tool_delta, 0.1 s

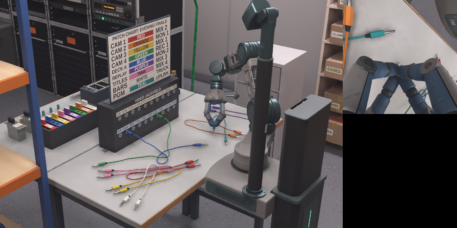R 202 1073 2164, -8 82 -57, -78 -41 -48, 6, tips 0 -16 155, 10 0 153, 0 10 153, -14 0 155. Base. Camera 2016, 0 43 90, 100 0 0

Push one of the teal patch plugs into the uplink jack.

R491513478488489523494t500515491i481500487m500480486r524500484 B500500500
